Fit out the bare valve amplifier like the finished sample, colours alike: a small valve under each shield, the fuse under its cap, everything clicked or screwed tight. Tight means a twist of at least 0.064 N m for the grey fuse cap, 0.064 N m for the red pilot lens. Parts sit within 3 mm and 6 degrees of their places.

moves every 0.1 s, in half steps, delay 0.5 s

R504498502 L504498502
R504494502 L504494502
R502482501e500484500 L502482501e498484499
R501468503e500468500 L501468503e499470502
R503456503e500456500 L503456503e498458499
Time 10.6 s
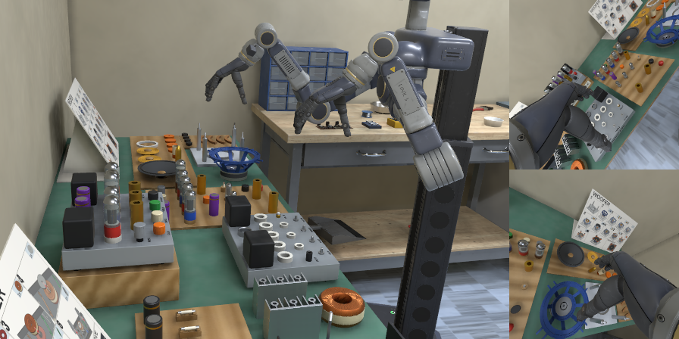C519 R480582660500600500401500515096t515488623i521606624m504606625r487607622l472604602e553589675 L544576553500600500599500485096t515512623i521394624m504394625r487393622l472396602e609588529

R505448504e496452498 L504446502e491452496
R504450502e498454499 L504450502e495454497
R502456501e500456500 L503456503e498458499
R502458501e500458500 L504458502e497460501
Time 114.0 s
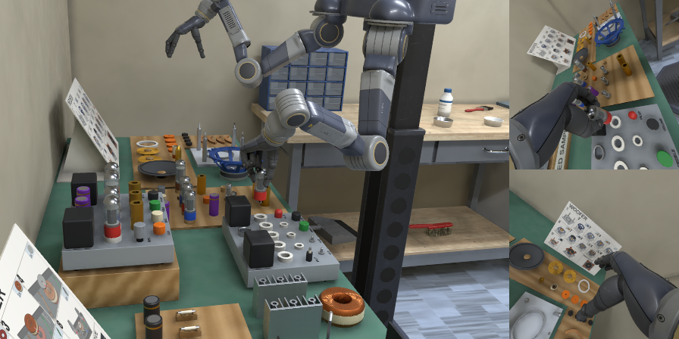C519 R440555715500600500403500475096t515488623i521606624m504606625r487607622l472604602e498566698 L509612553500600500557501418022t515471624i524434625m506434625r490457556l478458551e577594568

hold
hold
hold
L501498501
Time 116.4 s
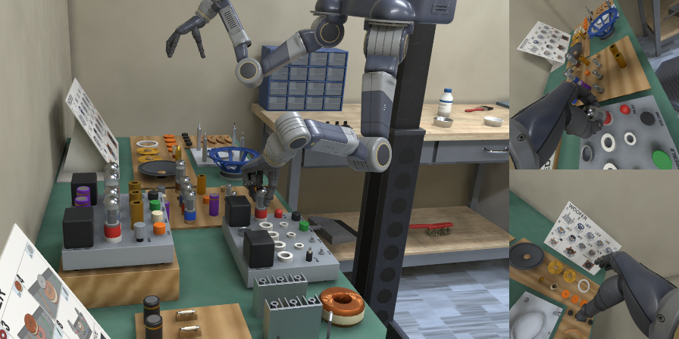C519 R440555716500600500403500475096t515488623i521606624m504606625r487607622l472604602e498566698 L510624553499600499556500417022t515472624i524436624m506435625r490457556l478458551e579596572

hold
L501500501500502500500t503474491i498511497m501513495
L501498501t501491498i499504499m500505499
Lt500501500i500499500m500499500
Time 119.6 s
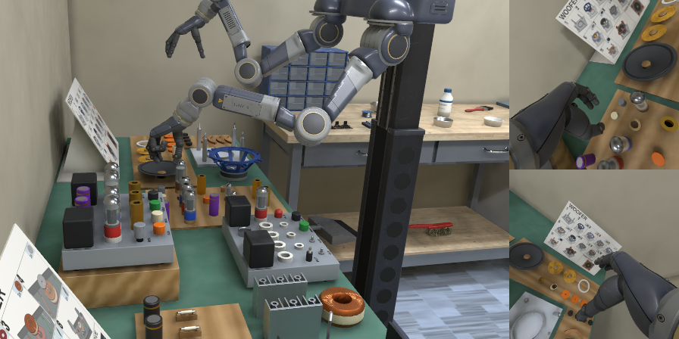C519 R440555716500600500403500475096t515488623i521606624m504606625r487607622l472604602e498566698 L441617599500600500595500470036t515479625i524427625m506428625r490459566l479461560e541581577

L503540500
L503522500
hold
hold
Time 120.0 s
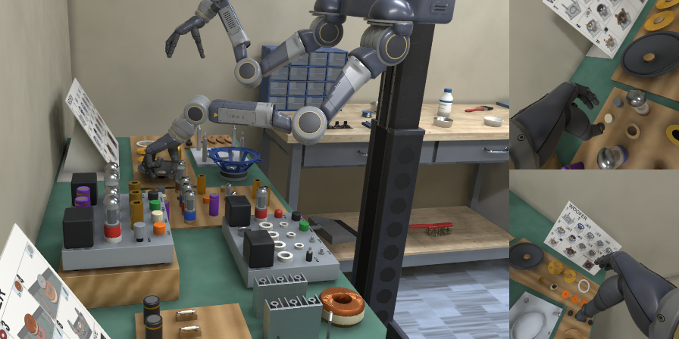C519 R440555716500600500403500475096t515488623i521606624m504606625r487607622l472604602e498566698 L438630601501600500596499473036t515479625i524427625m506428625r490459566l479461560e540581581

hold
hold
L503498497
hold
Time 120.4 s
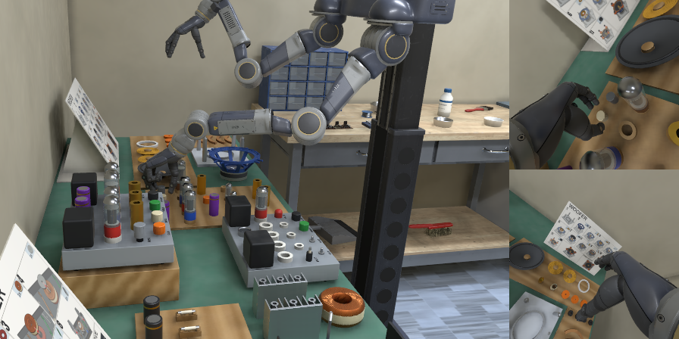C519 R440555716500600500403500475096t515488623i521606624m504606625r487607622l472604602e498566698 L438639601501600500596499473036t515479625i524427625m506428625r490459566l479461560e540582583

hold
hold
hold
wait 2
L503508500
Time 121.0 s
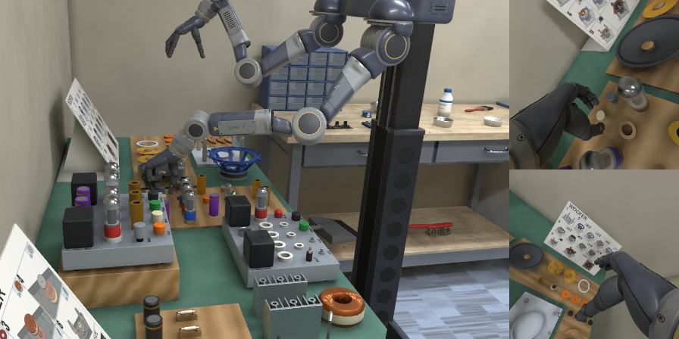C519 R440555716500600500403500475096t515488623i521606624m504606625r487607622l472604602e498566698 L438639601500600500596500473036t515479625i524427625m506428625r490459566l479461560e540582583

L503518500t500495500i500503500m500504500
L504526502t500494500m500505500
L503526500i500504500m500505500
L504516499t500495500i500504501m500505500
Lt500495500m500505500
Li500505500m500505500
L503498500t500496500i500507500m500505500
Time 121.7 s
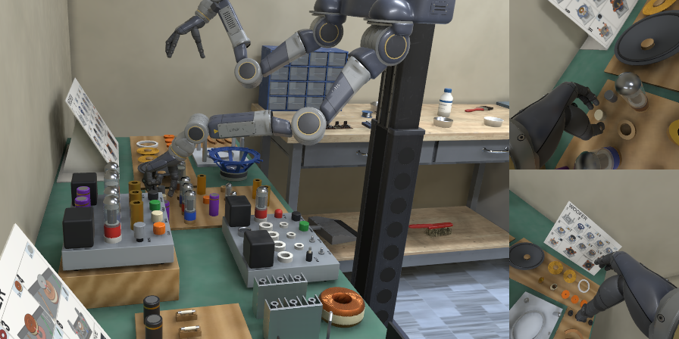C519 R440555716500600500403500475096t515488623i521606624m504606625r487607622l472604602e498566698 L438642601500600500596500473032t515477625i524429625m506430625r490459566l479461560e540582583

Lt500500499m501500500
Lm500499500
L503494500t501492498i499502499m500504499l500500499
L503474500t501486497i499504498m499507498r500500497l500500497
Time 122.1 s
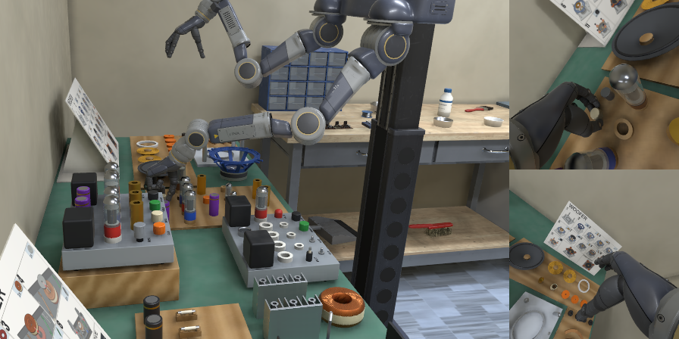C519 R440555716500600500403500475096t515488623i521606624m504606625r487607622l472604602e498566698 L438645601500600500596500473021t515470625i524433626m506436625r490459566l479461560e539582584

L504450499t501490498i499503498m500505498l501500497
L503424497t501490498i499505498r500500497
L506406497500498500500t500489497i499506498m500506497r500500497l501499497
L516400488t501487496i499507498
